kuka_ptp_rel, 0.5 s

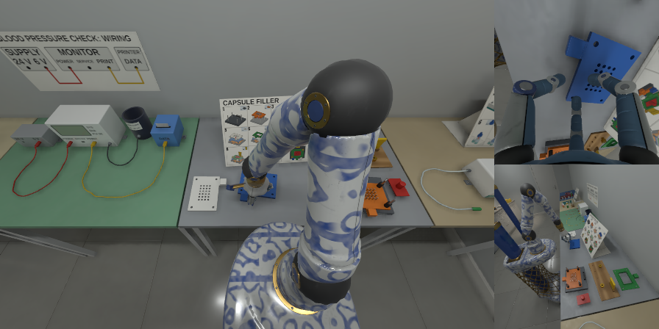R joints -8 21 21 142 -59 18 103, 363 114 60, 20 -6 -98, 92 -34 21, 41, tips 0 -28 146, 25 14 147, -25 14 147. Torso joints 586. Base. Head 0 55. Camera 12 151 750, 57 0 -82, 0 -100 0

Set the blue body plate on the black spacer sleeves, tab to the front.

PTP_REL {A1 -5.53, A2 3.79, A3 2.91, A4 -2.78, A5 -5.58, A6 2.38, A7 3.35}
SET_torso({t1 0.9})
